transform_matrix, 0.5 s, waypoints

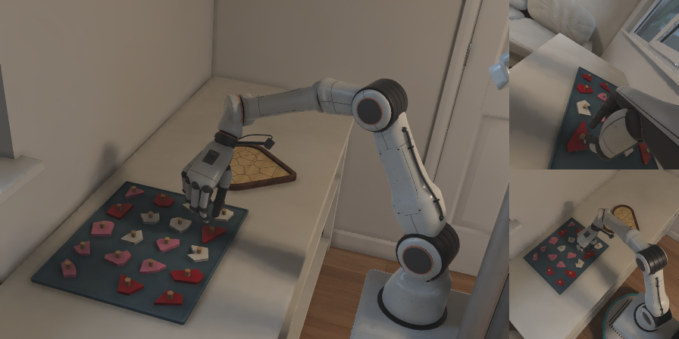R 620 -47 855, 0 0 -100, 28 96 0, 5, tips 22 46 176, 23 84 178, 9 62 106, -14 57 94, -31 55 85. Base. Camera 157 1191 1775, 24 -83 -50, -95 -31 7
matrix: -0.959 0.282 -0.003 0.620 0.282 0.959 0.001 -0.047 0.003 0.000 -1.000 0.855; gripper: 0.005; thumb: 0.022 0.046 0.176; index: 0.023 0.084 0.178; middle: 0.009 0.062 0.106; ring: -0.014 0.057 0.094; little: -0.031 0.055 0.085
base: 0.000 0.000 0.000

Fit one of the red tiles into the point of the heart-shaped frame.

matrix: -0.958 0.286 0.003 0.619 0.286 0.958 0.004 -0.048 -0.002 0.005 -1.000 0.852; index: 0.023 0.086 0.178; ring: -0.015 0.057 0.094; little: -0.030 0.055 0.085
